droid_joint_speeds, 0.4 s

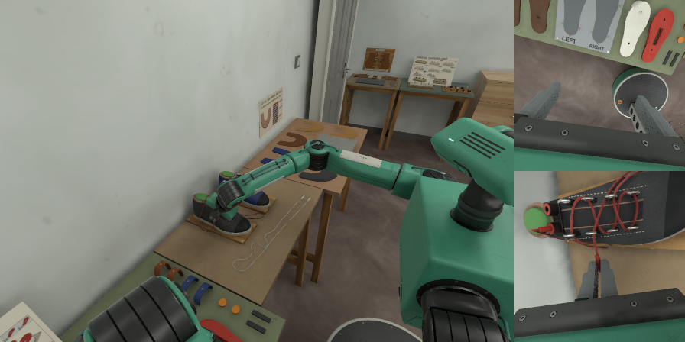R joints 94 10 -98 68 63 -77 154, 791 -27 108, 52 -16 -84, -85 -3 -52, 6. L joints 165 70 -139 95 113 -112 19, 456 534 366, 0 0 -100, 0 -100 0, 110. Torso joints 534. Base. Camera 314 599 817, 35 -76 -54, -91 -41 -2

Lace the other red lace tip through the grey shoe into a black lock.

[-0.19, -0.24, 0.33, -0.43, 0.71, -0.17, -1.00, 1.00, 0.00, 0.00, 0.00, 0.00, 0.00, 0.00, -0.01, 0.00, 0.001, 0.000, 0.000, 0.000]
